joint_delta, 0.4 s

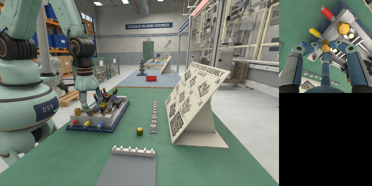R joints 11 25 129 3 20 -111, 357 -72 891, 0 0 -100, -14 99 0, 22, tips 0 -19 147, 17 9 147, -16 9 147. Torso joints 305. Base. Camera 646 -556 1120, -14 95 -29, 99 14 -2

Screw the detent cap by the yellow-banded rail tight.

R501501499503501963481t500525485i470484478m529482478 B500500500
